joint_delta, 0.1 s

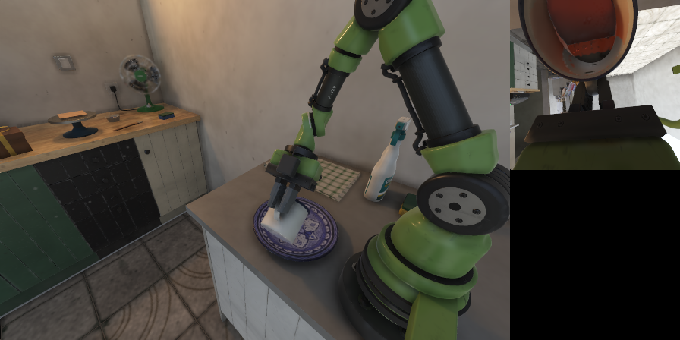R joints 12 32 129 40 58 8, 227 64 164, -7 65 -75, -99 -10 0, 13. Camera 61 314 429, 58 -62 -53, -73 -68 0

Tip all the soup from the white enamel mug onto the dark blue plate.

R549536475470576439488
